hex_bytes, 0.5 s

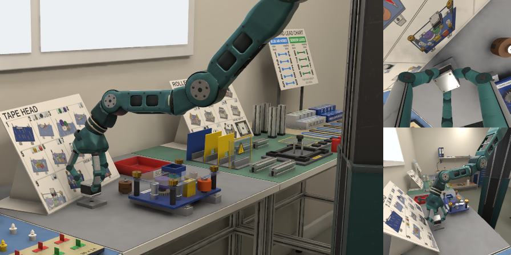R -269 492 1715, 0 100 0, 100 0 -7, 39, tips 0 -27 152, 21 12 151, -28 16 152. Base. Camera 1401, 0 19 98, 100 -3 0

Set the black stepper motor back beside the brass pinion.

A35AED4E680D80581CD538008008007FF80C7FF7F77EA7FB800800800
